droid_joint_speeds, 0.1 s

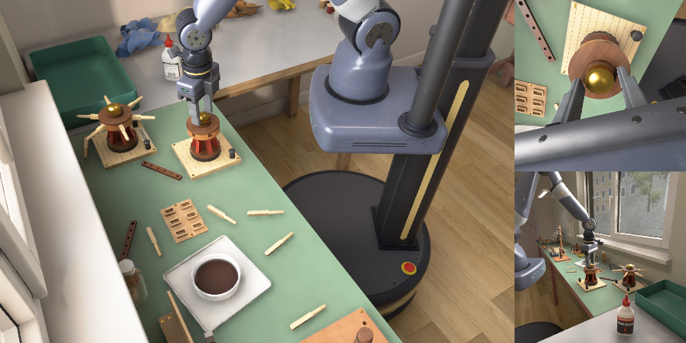R joints -14 38 101 0 41 -139, 447 100 138, 0 0 -100, -44 -90 0, 44. Torso joints 464. Base. Camera 302 968 833, 1 -70 -72, -100 -2 1

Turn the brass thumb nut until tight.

[-0.01, 0.00, 0.00, -0.02, 0.03, -1.76, 0.60, 0.000, 0.000, 0.000, 0.00]
